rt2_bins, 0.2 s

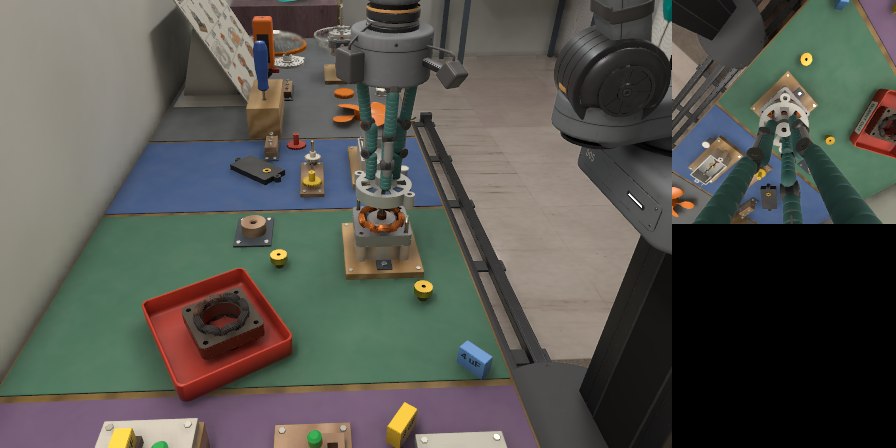R 476 20 139, 0 0 -100, 1 100 0, 23. Base. Camera 569 663 489, -3 -83 -56, -100 4 -1

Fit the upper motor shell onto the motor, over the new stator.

0 128 128 124 128 128 128 224 128 128 128
